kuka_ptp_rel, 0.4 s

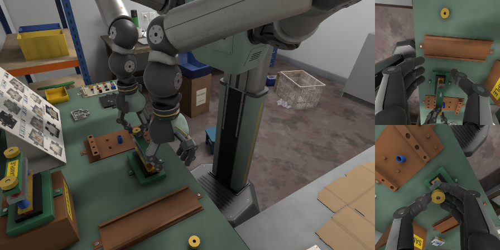R joints 114 10 -121 105 -57 17 50, 469 -17 139, -3 2 -100, -69 72 3, 24, tips 0 -20 145, 23 13 145, 0 21 147, -23 12 145. L joints 122 36 -128 110 -67 19 -33, 498 220 182, -4 1 -100, 98 -21 -4, 52, tips 0 36 145, 23 -34 146, 0 -34 147, -23 -34 146. Torso joints 741. Base. Camera 750 564 600, -54 -61 -58, -75 66 0

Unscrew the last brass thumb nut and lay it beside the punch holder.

R: PTP_REL {A1 5.55, A2 -5.26, A3 -7.33, A4 -0.23, A5 7.90, A6 4.31, A7 -47.22}
R: GRIP(8.0)
R: SET_thumb({thumb_x 0.0, thumb_y 6.0, thumb_z -3.0})
R: SET_index({index_x 0.0, index_y -3.3, index_z -1.4})
R: SET_middle({middle_x 0.0, middle_y -2.6, middle_z -1.1})
R: SET_ring({ring_x 0.0, ring_y -4.3, ring_z -0.9})
L: PTP_REL {A1 0.03, A2 0.08, A3 0.00, A4 0.18, A5 0.02, A6 -0.10, A7 0.10}
L: GRIP(53.0)
